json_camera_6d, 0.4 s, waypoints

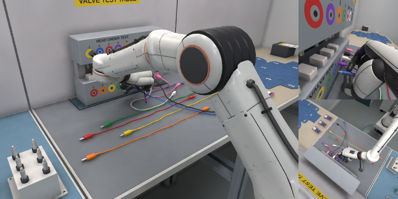R -64 -49 1006, -10 50 86, 78 -49 38, 0, tips 25 50 154, 26 79 157, 9 64 90, -14 60 80, -31 59 73. Base. Camera 1312, 1 -89 -45
{"arm": {"position": [-0.064, -0.049, 1.006], "rotation": [-0.613, -0.712, 0.341, 0.783, -0.493, 0.380], "gripper": 0.000, "thumb": [0.025, 0.050, 0.154], "index": [0.026, 0.079, 0.157], "middle": [0.009, 0.064, 0.090], "ring": [-0.014, 0.060, 0.080], "little": [-0.031, 0.059, 0.073]}, "base": [0.000, 0.000, 0.000]}

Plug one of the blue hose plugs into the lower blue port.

{"arm": {"position": [-0.071, -0.053, 1.015], "rotation": [-0.585, -0.733, 0.347, 0.806, -0.479, 0.348], "gripper": 0.000, "thumb": [0.026, 0.055, 0.153], "index": [0.027, 0.074, 0.154], "middle": [0.009, 0.063, 0.090], "ring": [-0.015, 0.061, 0.079], "little": [-0.031, 0.059, 0.072]}, "base": [0.000, 0.000, 0.000]}
